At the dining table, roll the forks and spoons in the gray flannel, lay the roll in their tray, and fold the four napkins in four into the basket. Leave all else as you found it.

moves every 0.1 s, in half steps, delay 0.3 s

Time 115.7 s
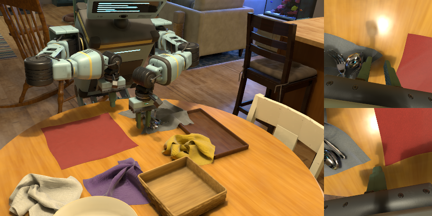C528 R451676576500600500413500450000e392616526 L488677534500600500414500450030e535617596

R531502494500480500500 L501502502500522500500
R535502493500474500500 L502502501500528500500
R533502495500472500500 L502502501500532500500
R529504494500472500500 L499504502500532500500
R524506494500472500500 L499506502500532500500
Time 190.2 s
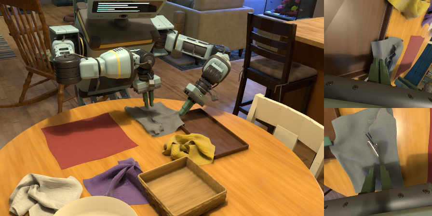C528 R492669565511599500415510449014e417615530 L528675558442574466436433462001e581634651

R452510538489500503500
R457514536489500501500
R464514532492500500500
R473512523494500500500e511492505
R483510516496500501500
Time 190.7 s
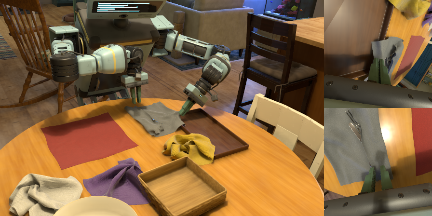C528 R477670575509599490414503450014e415613529 L528675558442574466436433462001e581635651

R491506510
hold
hold
hold
R505496495500490500540
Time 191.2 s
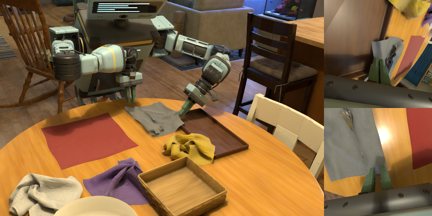C528 R472673580509598485414500450014e417612530 L528675558442574466436433462001e581635651

R511494491500480500540
R518492488500474500540
R520490487500468500540
R522490488500464500540
R522492488500464500533
R522494488498466499500
